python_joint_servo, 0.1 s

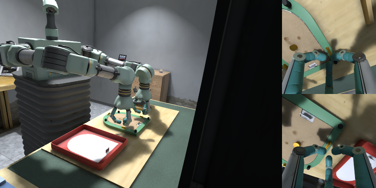R joints 95 3 -107 73 -107 90 -56, 539 32 55, 0 0 -100, 14 -99 0, 16, tips 0 -16 133, 13 8 132, -14 8 132. L joints 74 35 -72 91 -146 122 108, 543 204 56, 0 1 -100, -14 99 1, 16, tips 0 16 133, 13 -8 132, -14 -8 133. Torso joints 334. Base. Camera 984 -553 443, -50 82 -30, 84 54 8
right.servo_j([1.657, 0.053, -1.874, 1.276, -1.861, 1.567, -0.983])
right.gripper.move(0.016)
right.move_thumb(0.000, -0.016, 0.133)
right.move_index(0.013, 0.008, 0.132)
right.move_middle(-0.014, 0.008, 0.132)
left.servo_j([1.296, 0.611, -1.262, 1.580, -2.540, 2.133, 1.892])
left.gripper.move(0.016)
left.move_thumb(0.000, 0.016, 0.133)
left.move_index(0.013, -0.008, 0.132)
left.move_middle(-0.014, -0.008, 0.133)
torso.move(0.334)
base.move(0.000, 0.000, 0.000)

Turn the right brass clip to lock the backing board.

right.servo_j([1.628, 0.060, -1.877, 1.289, -1.880, 1.534, -0.957])
right.move_index(0.014, 0.008, 0.132)
left.servo_j([1.260, 0.610, -1.251, 1.571, -2.546, 2.100, 1.898])
left.move_thumb(0.000, 0.016, 0.132)
